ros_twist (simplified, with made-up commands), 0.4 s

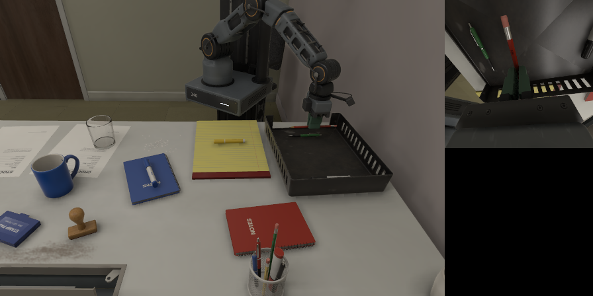R 226 525 116, 1 -1 -100, 79 62 0, 6. Camera 1138 759 629, -68 -46 -57, -56 83 0

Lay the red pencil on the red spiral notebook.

twist: {linear: {x: 0.096, y: 0.002, z: 0.003}, angular: {x: 0.10, y: -0.12, z: 0.02}}
gripper: {position: 0.000}
